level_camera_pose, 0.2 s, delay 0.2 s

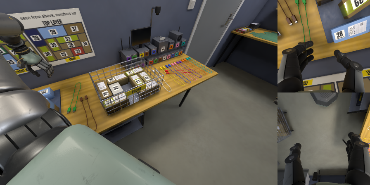R 452 219 112, -1 100 0, -54 0 84, 126, tips 0 -75 145, 23 74 147, 0 74 147, -23 74 147. L -624 408 519, 0 100 0, -99 0 -14, 58, tips 0 38 145, 23 -37 146, 0 -37 146, -23 -36 146. Base. Head 29 49. Camera 614, 0 75 66, 100 0 0
R613555278499600500446500584126t500500500i500500500m500500500r500500500 L344602380500600500401500486058t500500500i500500500m500500500r500500500 B500500500 E500500

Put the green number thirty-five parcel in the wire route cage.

R613555278500600500446500584126 L344602380500600501401500486058 B437595589
